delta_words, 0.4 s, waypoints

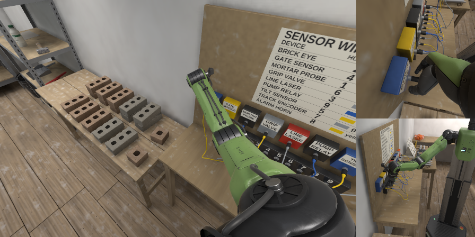R 158 558 625, 2 81 58, 63 44 -64, 25, tips 15 19 124, 15 76 125, 6 43 73, -10 40 65. Base. Head -34 46. Camera 1625, 0 72 70, 100 0 0

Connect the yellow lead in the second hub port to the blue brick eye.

R up 21 near 16 tipaway 3 ccw 1 tipright 2 open 1t500500500i500500500m500500501r500500500 B500500500
